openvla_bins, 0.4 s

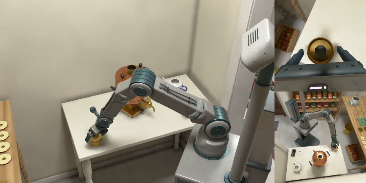R -226 230 1785, -35 50 79, 67 -46 58, 110. Base. Camera 1356, 0 -78 -62

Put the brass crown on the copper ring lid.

126 131 132 128 128 128 255 128 128 128
